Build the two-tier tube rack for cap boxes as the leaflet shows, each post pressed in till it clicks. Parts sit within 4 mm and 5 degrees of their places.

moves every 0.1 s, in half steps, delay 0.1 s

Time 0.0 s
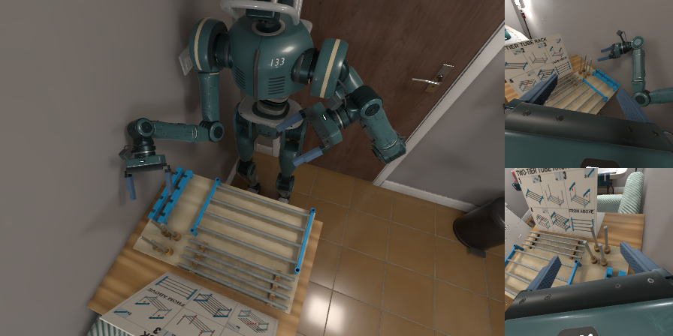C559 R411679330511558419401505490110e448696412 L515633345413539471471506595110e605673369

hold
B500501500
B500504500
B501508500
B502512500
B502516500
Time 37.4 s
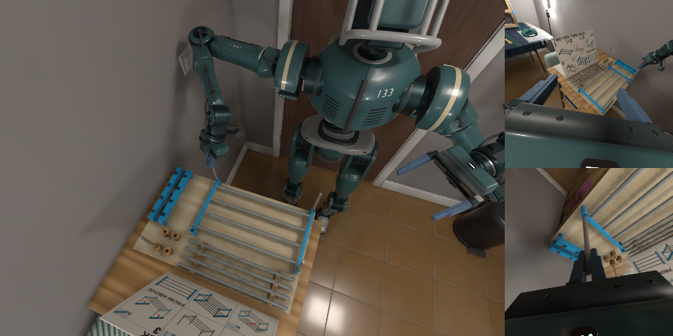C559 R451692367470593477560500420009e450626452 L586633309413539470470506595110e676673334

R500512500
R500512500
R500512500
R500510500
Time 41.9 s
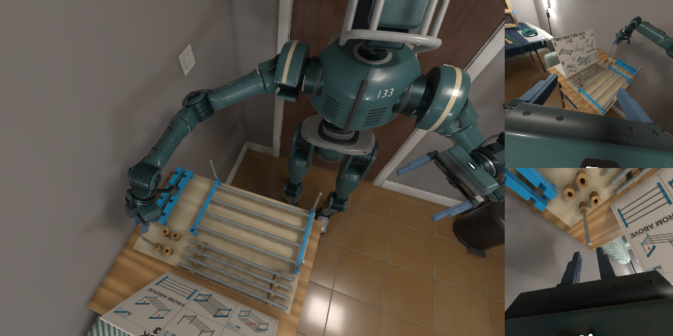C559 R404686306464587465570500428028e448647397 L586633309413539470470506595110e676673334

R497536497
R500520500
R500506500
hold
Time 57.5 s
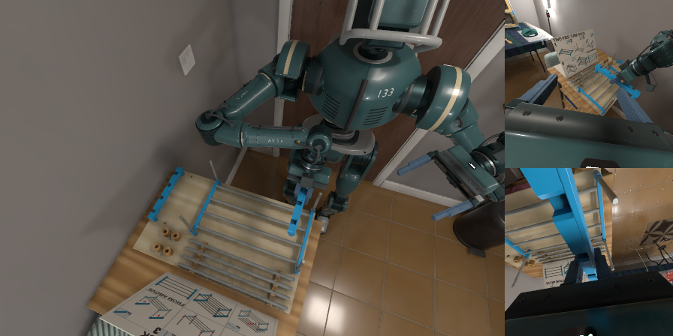C559 R529678325486591461594500465021e464638367 L586633309413539470470506595110e676673334

R508500482
R517502464
R522504453
R524502447498500499500
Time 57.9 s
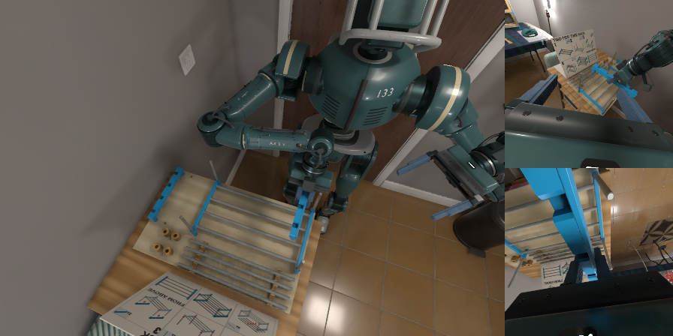C559 R530678321486591461594500465021e467638364 L586633309413539470470506595110e676673334

R525502445
R522504448
R515510463
R509516480
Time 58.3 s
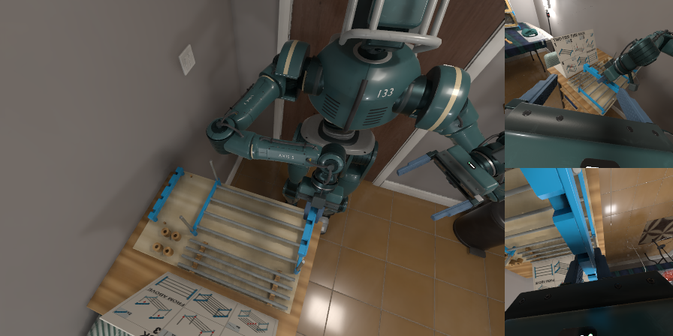C559 R536679309486591461594500465021e473638358 L586633309413539470470506595110e676673334

R503518493
R501518498
R500516500
R500516500
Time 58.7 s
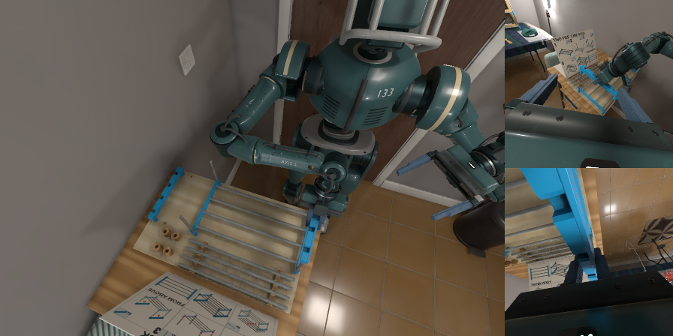C559 R537683306486591461594499465021e475640357 L586633309413539470470506595110e676673334

R500518500
R499522502
R499524502
R502522501
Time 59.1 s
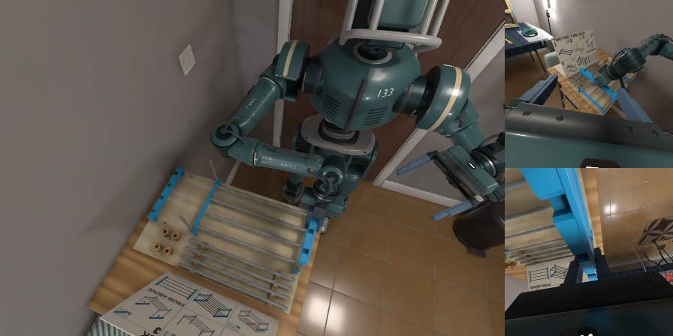C559 R537688306486591460594499465021e475643358 L586633309413539470470506595110e676673334

hold
R501508503
hold
hold
R500504500500500500515
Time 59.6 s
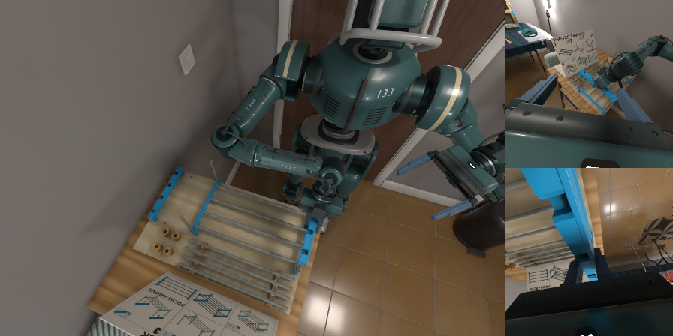C559 R537689306486591460594499465021e475644358 L586633309413539470470506595110e676673334

R500500500e498490499
Re498490499
R500494500
R500478500
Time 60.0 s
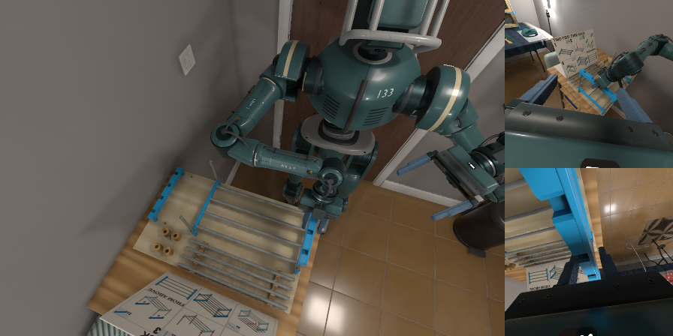C559 R537689306486591460594499465036e475643358 L586633309413539470470506595110e676673334

R500458500
R497432503
R487418505503500499504
R452440518505500498500
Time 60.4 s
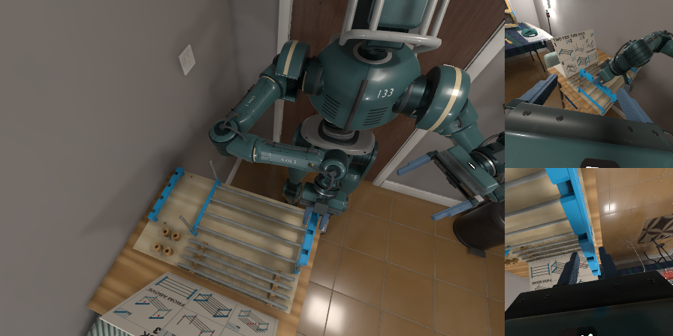C559 R535675307486591461594499465040e474636358 L586633309413539470470506595110e676673334

R418474531507500499500
R399492537509500500500e425494571
R398500539510502498500e431498578
R397502538510502498500e437500584
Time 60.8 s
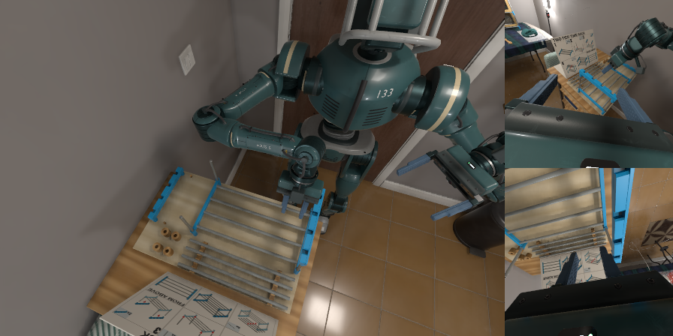C559 R515672314487593466594500465040e459635373 L586633309413539470470506595110e676673334

R396502540512500499500e441500590
R396502540512500499500e449500591
R397500538510500498500e462498588
R397502538509500500500
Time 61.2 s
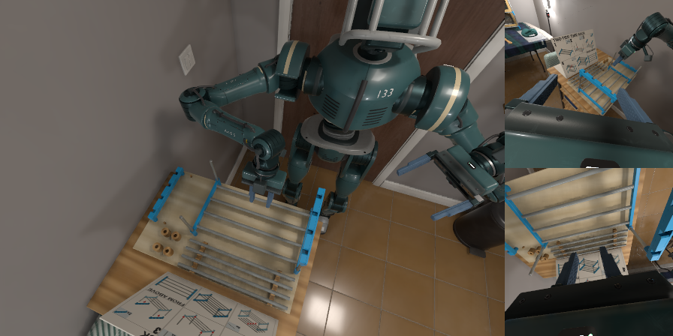C559 R495672322489596473594501465040e450635388 L586633309413539470470506595110e676673334

R397502538509502500500
R396502540512502499500
R397500538512500499500
R397500538510500498500
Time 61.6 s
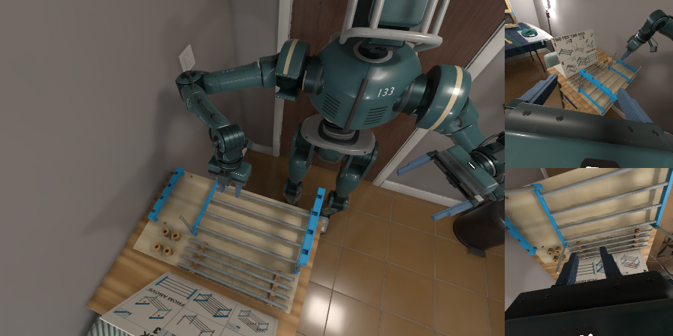C559 R472672331490597480594502465040e444635406 L586633309413539470470506595110e676673335

R396500540510502498500
R397500538509502500500
R397500538509500500500
R397500538510500498500
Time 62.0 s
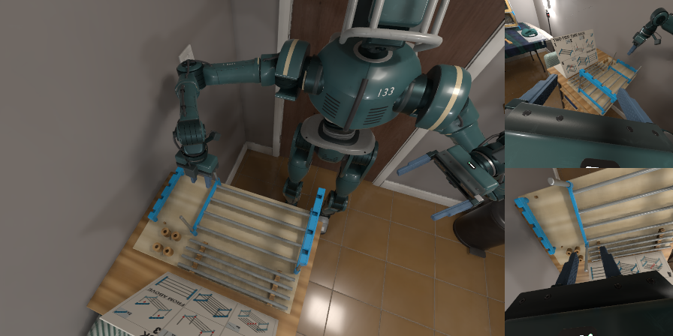C559 R445672340492599488593503465040e443634421 L586633309413539470470506595110e676673335

R397500538510500498500
R397500538511500501500
R397502538511500501500
R397506538509502500500
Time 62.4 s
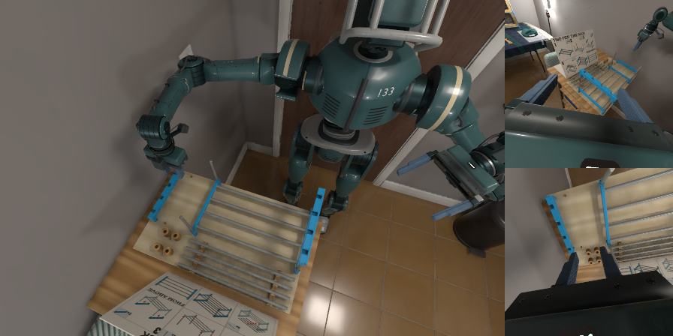C559 R425673348493600494594505465040e443633424 L586633309413539470470506595110e676673335

R399516537509502500500
R419548529506500501500
R443580518504500500500e500508496
R469600510504500502500
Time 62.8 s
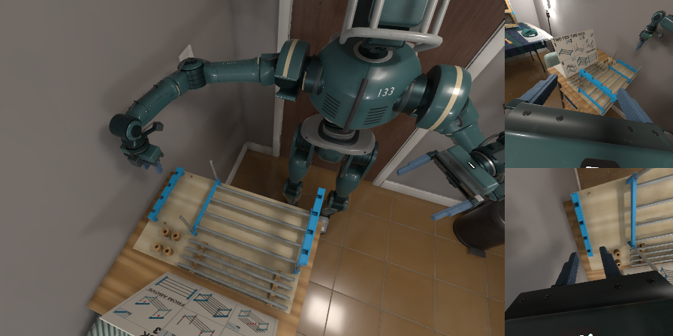C559 R406680356495600500593505465040e443634422 L586633309413539470470506595110e676673335

R485608504
R493610501
R493604501
R496584500
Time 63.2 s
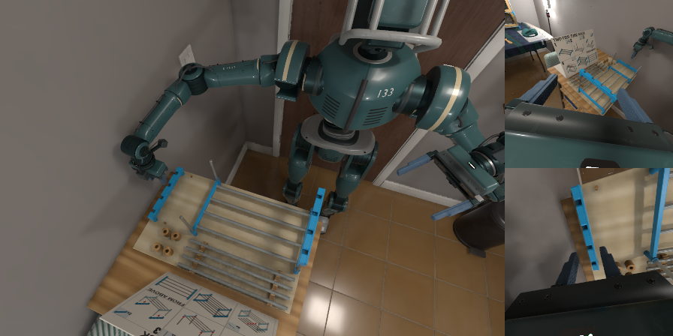C559 R402706357494600502593506465040e444640420 L586633309413539470470506595110e676673334

R498566499
R500546500
R500532500
R500516500
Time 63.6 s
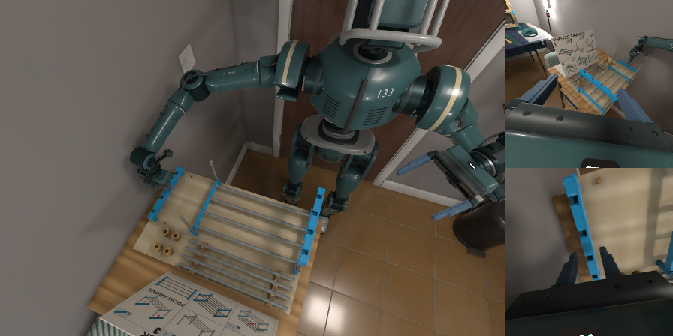C559 R401717357494600501593506465040e444643418 L586633309413539470470506595110e676673334

hold
hold
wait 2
R497520501
R497538503498500499500
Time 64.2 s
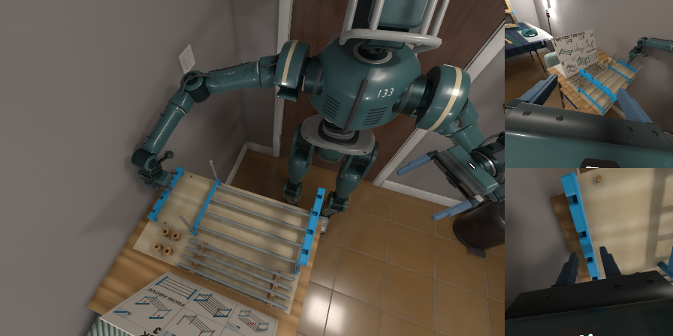C559 R402718357494600501593506465040e444644418 L586633309413539470470506595110e676673334

R497542501
R496538500
R497534501
R500530500
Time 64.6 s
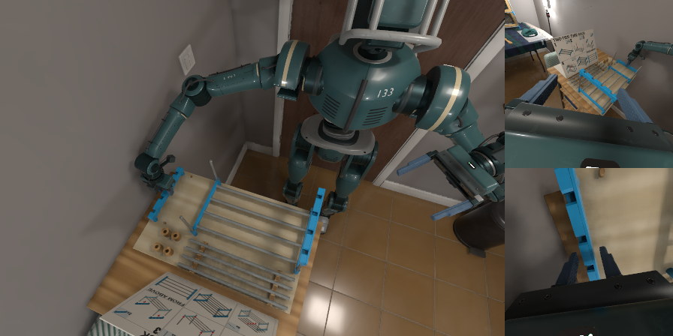C559 R401727357494600501593506465040e445647415 L586633309413539470470506595110e676673334

R499528502
R498524499500500500460
R498514499
R500504500
